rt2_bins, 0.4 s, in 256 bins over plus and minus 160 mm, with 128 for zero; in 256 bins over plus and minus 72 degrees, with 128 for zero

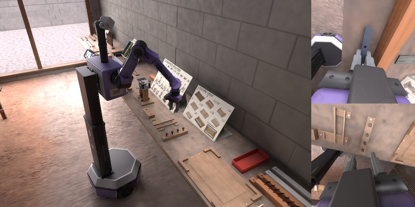R 333 -502 251, 0 1 -100, 30 -95 -1, 43. L 375 389 18, 16 -1 -99, 98 -9 16, 15. Base. Camera -543 -1534 1131, 48 70 -52, 82 -57 -1

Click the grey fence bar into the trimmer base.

0 128 128 128 128 128 128 138 129 126 147 128 128 128 255 128 128 128
